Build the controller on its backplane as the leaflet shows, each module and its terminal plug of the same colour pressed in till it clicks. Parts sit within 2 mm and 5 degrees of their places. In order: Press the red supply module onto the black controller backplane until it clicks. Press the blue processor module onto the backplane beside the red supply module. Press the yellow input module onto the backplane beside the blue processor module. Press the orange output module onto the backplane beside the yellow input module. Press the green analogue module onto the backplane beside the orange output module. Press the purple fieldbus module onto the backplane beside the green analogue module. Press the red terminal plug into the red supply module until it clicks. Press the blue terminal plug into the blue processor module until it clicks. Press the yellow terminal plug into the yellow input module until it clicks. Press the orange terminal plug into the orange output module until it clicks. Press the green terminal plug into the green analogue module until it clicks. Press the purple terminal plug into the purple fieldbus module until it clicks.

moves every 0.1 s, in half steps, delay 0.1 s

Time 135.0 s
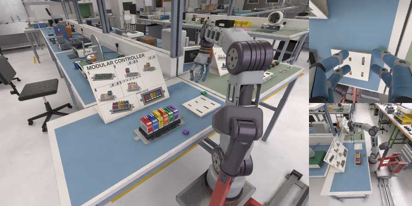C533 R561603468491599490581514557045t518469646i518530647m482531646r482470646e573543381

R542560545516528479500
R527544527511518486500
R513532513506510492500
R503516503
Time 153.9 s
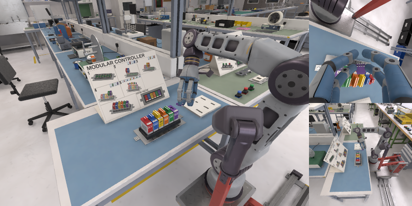C533 R525589387476577441438441448006t518489647i518511646m482516648r482484648e583542340

R479504521441578477500m500476489r500525488
R479504527438576477500m500475489r500526488
R480504531434574476500m500474488r500527487
R482504535429572477500
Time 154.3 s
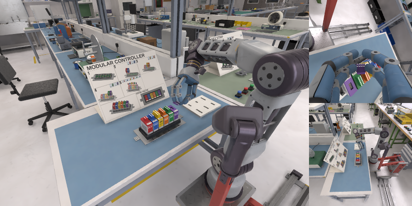C533 R521589392455557431418444507006t518489647i518511646m482516648r482484648e578541347

R486506540428568479500m500473487r500528486
R490508544425562482500m500472486r500529485
R492514545425556484500m500471486r500530485
R494524542434546490500m500470485
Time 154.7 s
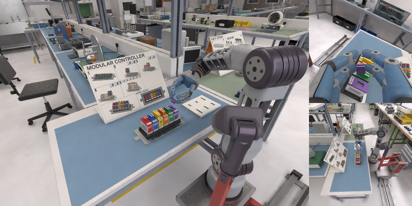C533 R517590400431529434428476565006t518489647i518511646m482516648r482484648e574540355

R499534535446536494500m500469485r500531484
R501536524463522497500m500468484
R501530513479512499500r500532483
R500516506490506499500m500467483r500533482
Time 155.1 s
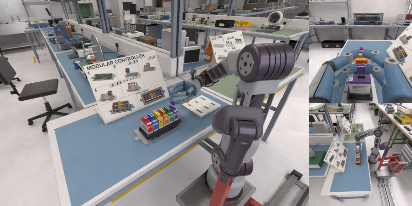C533 R517596406420513442441499581006t518489647i518511646m482516648r482484648e574540362

Rm500466482r500534482
R500500500r500534481
Rm500465481r500535481
R500502500m500464480r500536480
R499508499m500463480
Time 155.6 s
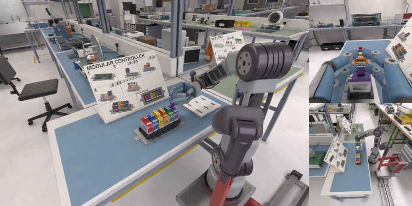C533 R517597406419512443442501582006t518489647i518511646m482516648r482485648e574540363

R496512496m500462479r500537479
R496514496r500537478
R494512497m500461478r500538478
R496510499r500538477
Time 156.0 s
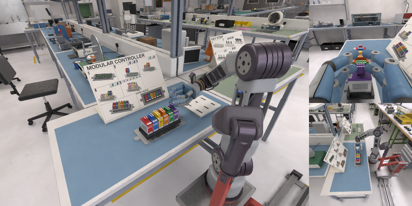C533 R516599406419512442442501582006t518489647i518511646m482516648r482485648e574540364

R499506499
R500508500m500461477r500539477
R500510500
R499512499
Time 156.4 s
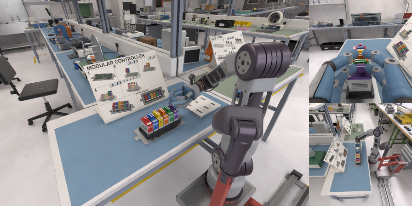C533 R516600406419512442442501582006t518489647i518511646m482516648r482485648e573540365

R499514499
R499516499
R499516499
R499512499
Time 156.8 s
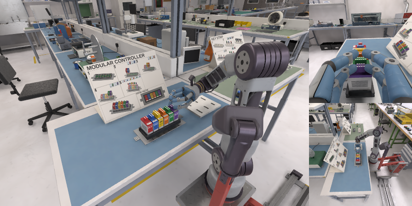C533 R516602406419512443442500582006t518489647i518511646m482516648r482485648e573540366

hold
R499506499
R499504499
hold
hold
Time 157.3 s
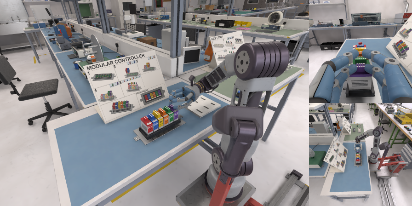C533 R516602406419512443442500582006t518489647i518511646m482516648r482485648e573540366

R496504499t500496499i500504500m500464478r500535478
R494504497t500493500i500507500m500468480r500532480
Rt500490500i500510500m500472482r500527482
R496504496t500489500i500511500m500477484r500523484
R497502497t500489500i500512500m500483488r500518488
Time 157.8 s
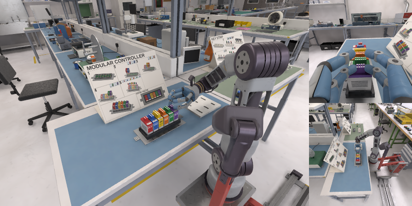C533 R515602405419512442442501582025t518479647i518520646m482516645r482484645e573540365

Rt500489500i500512500m500488491r500512491
Rt500492500m500491493r500509493
R500500500m500493495r500506495
Rm500496498r500504498
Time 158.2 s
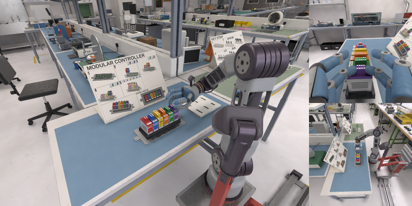C533 R515602405419512442442501582048t518468647i518531646m482517641r482483641e573540365

R500498500m500498500r500501500
Rm500501501r500498501
Rm500503502r500496502
Rm500506503r500493503
Rm500508503r500490503
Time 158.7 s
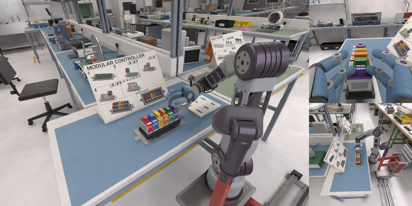C533 R515602405419512442442501582048t518468647i518532646m482519643r482481643e573540365

Rm500510503r500490503
Rm500509502r500492502
R500498500i500501500m500507501r500494501
R503492503501500499500t500496500i500504500m500507501r500493501
